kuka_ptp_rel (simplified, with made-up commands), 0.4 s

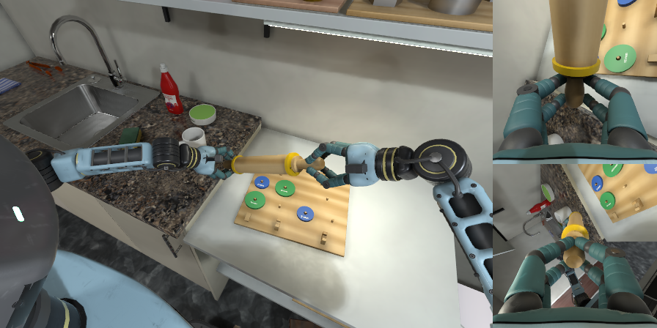R joints 72 77 -58 106 -48 63 -24, 485 -203 301, 24 81 -53, -57 -33 -76, 0, tips 19 -7 129, 19 7 130, -19 10 131, -19 -11 131. L joints 65 48 -77 113 -133 46 -106, 557 52 135, 60 -49 -63, -78 -19 -59, 17, tips 19 16 131, 19 -17 131, -19 -20 131, -19 19 131. Torso joints 730. Base. Camera 92 -195 705, 63 26 -74, 35 -94 -3

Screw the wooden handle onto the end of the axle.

R: PTP_REL {A1 4.50, A2 1.32, A3 -5.57, A4 0.94, A5 1.26, A6 -1.99, A7 47.94}
L: PTP_REL {A1 -0.07, A2 -0.01, A3 -0.03, A4 -0.04, A5 -0.08, A6 -0.07, A7 0.01}
L: GRIP(1.7)
